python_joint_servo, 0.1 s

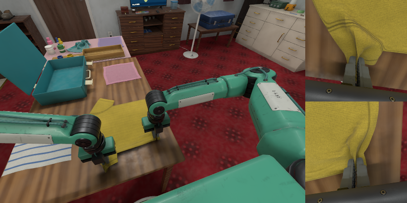R joints 79 41 -96 125 78 -84 84, 425 -134 24, -5 1 -100, 0 -100 -1, 4. L joints 95 32 -112 131 83 -73 99, 370 95 37, -5 1 -100, -1 -100 -1, 4. Torso joints 558. Base. Head -18 46. Camera 132 -25 570, 66 -21 -72, -31 -95 0
right.servo_j([1.379, 0.724, -1.671, 2.179, 1.365, -1.463, 1.470])
right.gripper.move(0.004)
left.servo_j([1.650, 0.550, -1.952, 2.287, 1.441, -1.273, 1.729])
left.gripper.move(0.004)
torso.move(0.558)
base.move(0.000, 0.000, 0.000)
head.move(-0.310, 0.797)

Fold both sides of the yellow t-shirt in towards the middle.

right.servo_j([1.386, 0.713, -1.651, 2.124, 1.463, -1.486, 1.417])
right.gripper.move(0.006)
left.servo_j([1.670, 0.559, -1.920, 2.243, 1.543, -1.292, 1.653])
left.gripper.move(0.006)
